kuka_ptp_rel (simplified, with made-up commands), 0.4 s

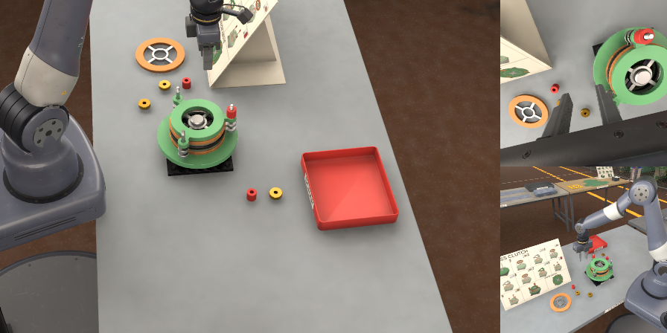R joints -16 33 90 0 56 34, 484 125 985, 1 0 -100, -30 -95 0, 35. Torso joints 541. Base. Camera -95 -1137 2277, 31 56 -77, 90 -44 5

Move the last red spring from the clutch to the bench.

PTP_REL {A1 11.20, A2 -1.40, A3 1.77, A4 0.09, A5 -0.42, A6 -11.25}
